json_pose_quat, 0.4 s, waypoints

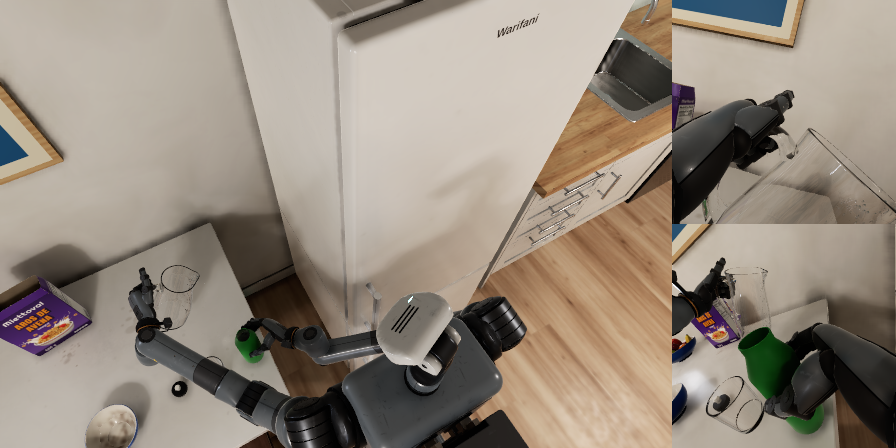R 460 291 865, 6 88 -46, 100 -6 1, 60, tips 16 10 124, 27 86 124, 6 86 124, -16 82 121. L 724 459 992, 69 -60 -41, -72 -51 -47, 0, tips 68 -94 79, 25 -40 64, 6 -45 57, -14 -44 57. Camera -70 216 2217, 49 -23 -84, -47 -88 -4
{"right": {"position": [0.460, 0.291, 0.865], "rotation": [0.353, -0.623, -0.586, -0.380], "gripper": 0.060, "thumb": [0.016, 0.010, 0.124], "index": [0.027, 0.086, 0.124], "middle": [0.006, 0.086, 0.124], "ring": [-0.016, 0.082, 0.121]}, "left": {"position": [0.724, 0.459, 0.992], "rotation": [0.046, 0.678, -0.495, 0.542], "gripper": 0.000, "thumb": [0.068, -0.094, 0.079], "index": [0.025, -0.040, 0.064], "middle": [0.006, -0.045, 0.057], "ring": [-0.014, -0.044, 0.057]}}

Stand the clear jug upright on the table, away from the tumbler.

{"right": {"position": [0.459, 0.290, 0.866], "rotation": [0.354, -0.622, -0.586, -0.381], "gripper": 0.045, "thumb": [0.019, 0.044, 0.117], "index": [0.025, 0.066, 0.122], "middle": [0.006, 0.074, 0.122], "ring": [-0.016, 0.078, 0.120]}, "left": {"position": [0.741, 0.477, 0.974], "rotation": [0.020, 0.723, -0.362, 0.589], "thumb": [0.066, -0.095, 0.079], "index": [0.024, -0.042, 0.060], "middle": [0.006, -0.047, 0.055], "ring": [-0.014, -0.046, 0.054]}}
